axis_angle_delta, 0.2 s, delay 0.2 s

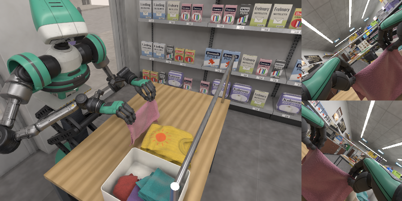R 561 -111 165, 64 17 -75, 72 19 66, 4, tips 16 40 122, 20 59 125, 4 59 125, -13 55 122, -27 57 109. L 558 61 168, 63 -18 -76, -73 19 -65, 0, tips 15 -43 122, 21 -59 125, 4 -58 125, -12 -54 121, -27 -56 109. Base. Camera 931 -614 666, -40 74 -55, 89 46 -2

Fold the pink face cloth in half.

right position: 0.6 0.5 0.3; rotation: 0.28 -0.96 0.00 0.7; gripper: 0.0; thumb: 0.0 0.4 -0.1; index: 0.0 -0.4 -0.1; middle: 0.0 -0.2 -0.1; ring: 0.0 0.0 0.0; little: 0.0 0.0 0.0
left position: 0.7 0.6 0.3; rotation: -0.19 -0.98 -0.06 0.8; gripper: 0.0; thumb: 0.1 -0.5 -0.2; index: -0.1 0.4 -0.1; middle: 0.0 0.2 -0.1; ring: 0.0 0.0 0.0; little: 0.0 -0.1 0.0
base: 0.0 0.0 0.0
